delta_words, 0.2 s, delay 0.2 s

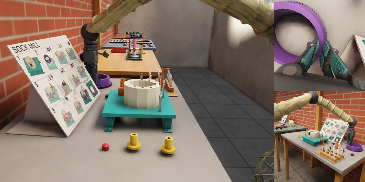R -214 301 1128, 1 100 0, -4 0 -100, 13. Base. Camera 346, 1 30 95, 100 -3 0

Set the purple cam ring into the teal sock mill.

R right 1 up 48 near 4 cw 1 close 6 B500500500
